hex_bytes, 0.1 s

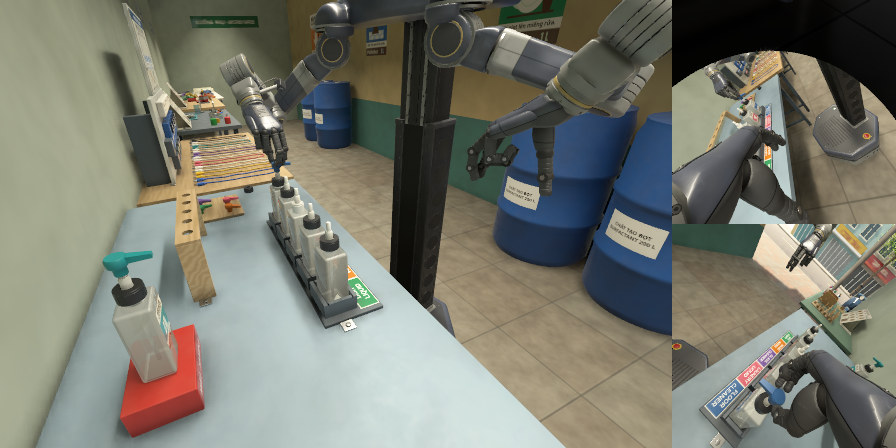R -168 222 799, 0 100 0, 60 0 -80, 23, tips 14 27 123, 24 64 125, 6 66 124, -10 43 56, -22 42 51. L 275 186 487, 1 100 0, 62 0 -79, 94, tips 15 8 124, 24 -101 125, 6 -101 125, -10 -40 66, -21 -39 60. Base. Camera 1222, -2 46 89, 100 5 0

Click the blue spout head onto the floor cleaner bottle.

8047FF7C68008008009A78067DC8037FF82B7FF80081F7FE8017F28278007F281C80080080080080080005D800800800800800800800800800800800800800800800800800800
